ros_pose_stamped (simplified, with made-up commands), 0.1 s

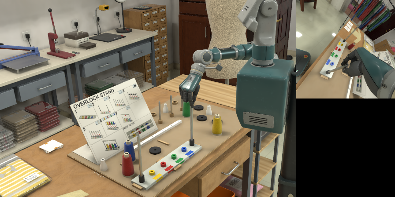R 376 -149 244, 1 0 -100, 26 97 1, 0, tips 9 37 125, 23 52 125, 7 45 70, -10 41 62, -21 40 56. Base. Camera -174 1250 941, 44 -80 -40, -89 -46 -6
pose: {position: {x: 0.3764, y: -0.1488, z: 0.2444}, orientation: {x: 0.129, y: 0.992, z: 0.002, w: 0.003}}
gripper: {position: 0.0000}
thumb: {thumb_x: 0.0093, thumb_y: 0.0367, thumb_z: 0.1247}
index: {index_x: 0.0226, index_y: 0.0516, index_z: 0.1250}
middle: {middle_x: 0.0067, middle_y: 0.0451, middle_z: 0.0697}
ring: {ring_x: -0.0101, ring_y: 0.0410, ring_z: 0.0617}
little: {little_x: -0.0213, little_y: 0.0403, little_z: 0.0563}
base: {forward: 0.0000, left: 0.0000, turn_left: 0.000}

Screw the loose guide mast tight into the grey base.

pose: {position: {x: 0.3766, y: -0.1485, z: 0.2442}, orientation: {x: 0.129, y: 0.992, z: 0.002, w: 0.003}}
thumb: {thumb_x: 0.0214, thumb_y: 0.0517, thumb_z: 0.1187}
index: {index_x: 0.0196, index_y: 0.0396, index_z: 0.1190}
middle: {middle_x: 0.0067, middle_y: 0.0450, middle_z: 0.0688}
ring: {ring_x: -0.0101, ring_y: 0.0410, ring_z: 0.0616}
little: {little_x: -0.0215, little_y: 0.0403, little_z: 0.0556}
base: {forward: 0.0000, left: 0.0001, turn_left: 0.000}
